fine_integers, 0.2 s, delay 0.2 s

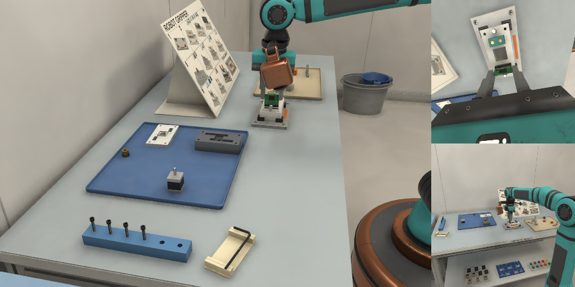R 574 203 79, 0 0 -100, -97 -23 0, 39. Camera 254 1189 495, 39 -78 -48, -90 -44 -2
57437,20319,7933,24625,-19471,9,3876

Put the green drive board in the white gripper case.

57447,20340,6792,24630,-19476,13,2884
